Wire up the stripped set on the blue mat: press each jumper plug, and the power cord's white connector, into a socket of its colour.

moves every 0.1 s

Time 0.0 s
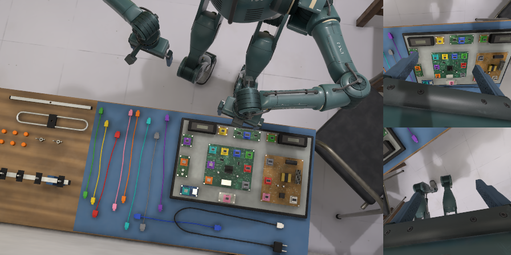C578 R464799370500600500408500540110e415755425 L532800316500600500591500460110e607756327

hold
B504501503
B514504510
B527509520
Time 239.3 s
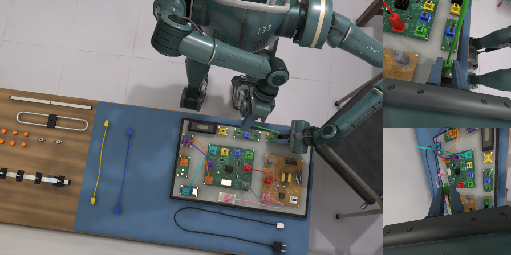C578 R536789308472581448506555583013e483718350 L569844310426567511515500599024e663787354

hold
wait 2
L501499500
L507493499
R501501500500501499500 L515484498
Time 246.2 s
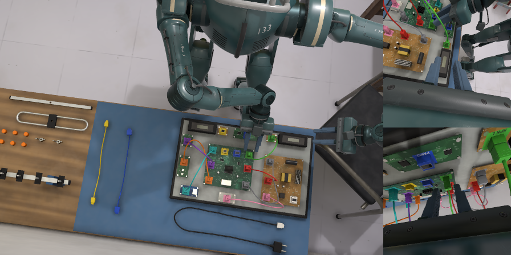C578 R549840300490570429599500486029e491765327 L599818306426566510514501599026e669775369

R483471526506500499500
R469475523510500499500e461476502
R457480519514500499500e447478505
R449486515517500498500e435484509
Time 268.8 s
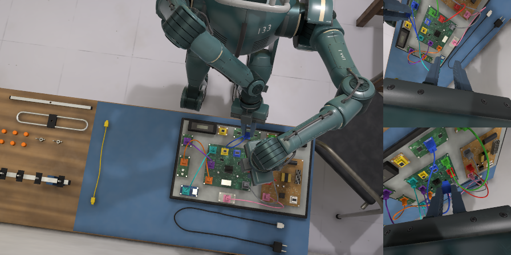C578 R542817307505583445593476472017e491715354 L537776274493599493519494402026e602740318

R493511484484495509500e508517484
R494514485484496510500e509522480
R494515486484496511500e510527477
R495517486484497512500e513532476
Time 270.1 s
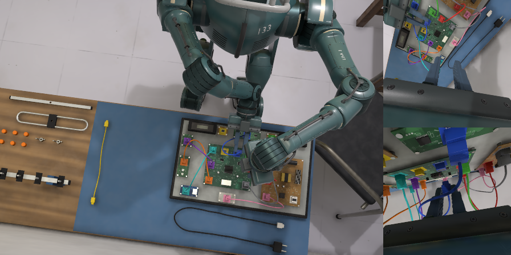C578 R537837296488550414599499485017e503748334 L537776274493599493519494402026e602740318

hold
R499506500501499501500e498506497
R499511500e495512494
R499513500501499501500e493515493
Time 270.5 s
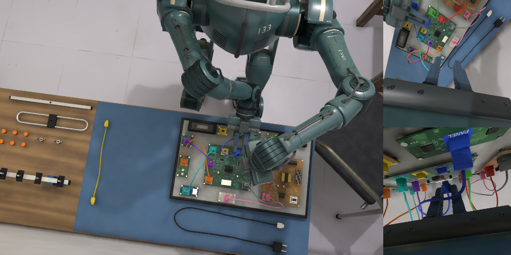C578 R537840296488551415599500486017e502750333 L537776274493599493519494402026e602740318

R500510500501500500500e493514494
R500507500e494512495
R500506500e495511496
R500506500e495511496
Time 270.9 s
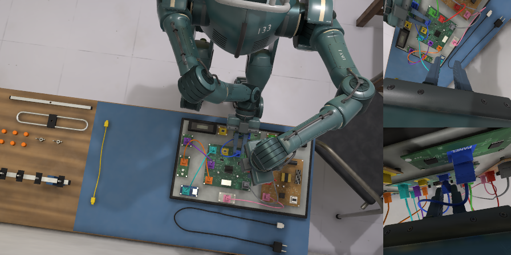C578 R537843296488551415599500486017e499756331 L537776274493599493519494402026e602740318

R499506499e494511496
R499507499e494512496
R499509499e494513496
R499511499e493512496
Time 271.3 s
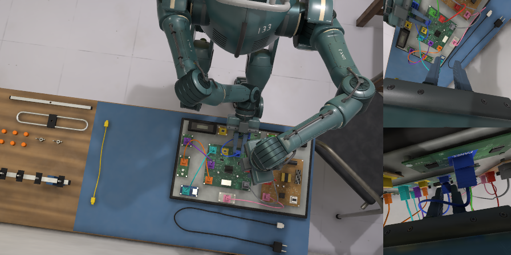C578 R537844297488550414599500486017e497760329 L537776274493599493519494402026e602740318

R499512499e495514497
R499513499e494514497
R499512499e494515497
R499513499
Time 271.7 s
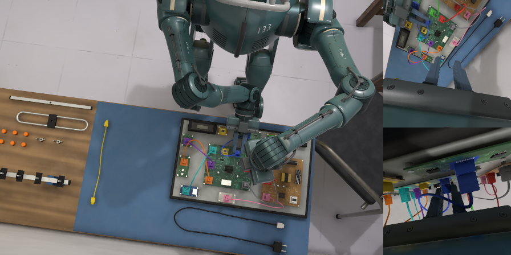C578 R537844297488549413599500486017e495764328 L537776274493599492519494402026e602740318

hold
hold
hold
R499506499502500500500e493507498
R500501499501500500500e489510497
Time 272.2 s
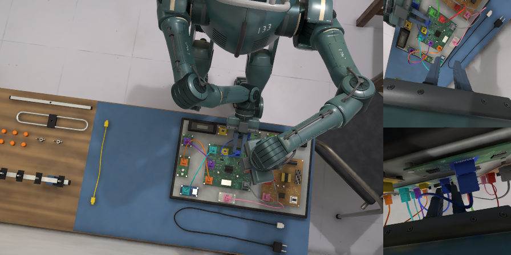C578 R537844297488548413599500486017e494765328 L537776274493599493519494402026e602740318

R500500499500500500500e493508498
Re497503499
R500499499
hold
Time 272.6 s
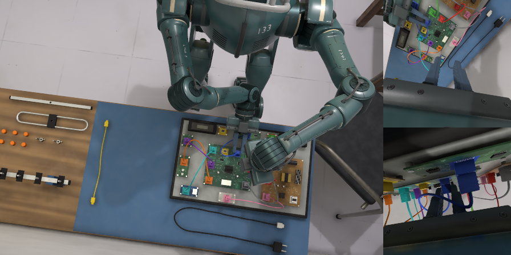C578 R537844297488549414599500487017e492767327 L537776274493599493519494402026e602740318

hold
Re499503500
Re496505499 Le501498502
hold
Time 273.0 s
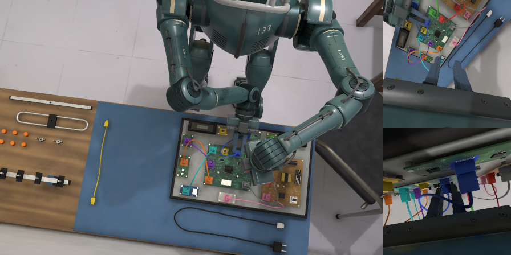C578 R537844297488549414599500487017e491768327 L537776274493599493519494402026e602740319

L500500500
hold
hold
R500499499499500500510
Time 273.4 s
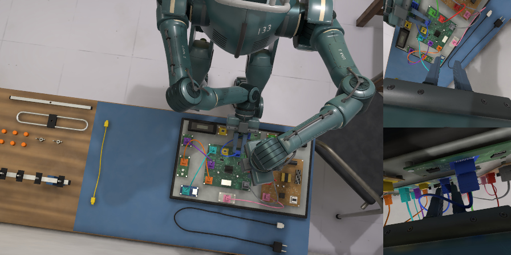C578 R537844297488549414599500487017e491768327 L537776274493599493519494402026e602739319

hold
hold
hold
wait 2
R500499502
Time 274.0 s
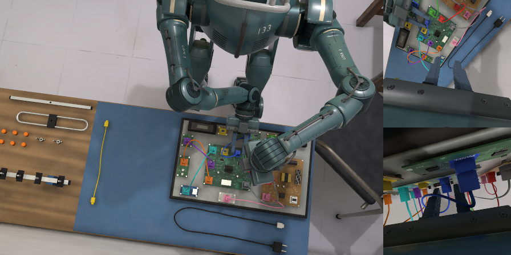C578 R537844296488548413599500487027e491768327 L537776274493599493519494402026e602739319

R501494510
R503486520
R504478530503500500500
R503472536507500499500
